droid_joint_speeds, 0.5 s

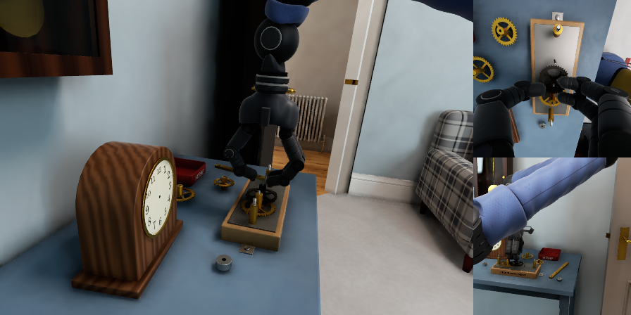R joints 119 31 -117 126 -67 13 -8, 602 -103 79, 0 0 -100, -98 -18 0, 21, tips 0 -22 158, 15 21 160, -15 21 161. Torso joints 540. Base. Camera 443 401 299, 38 -87 -32, -91 -42 7

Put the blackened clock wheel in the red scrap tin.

[-0.06, -0.01, -0.02, 0.00, 0.02, -0.08, 0.00, 0.90, 0.000, 0.006, 0.000, 0.000, -0.007, 0.000, 0.000, -0.007, -0.002, 0.000, 0.000, 0.000, 0.000]
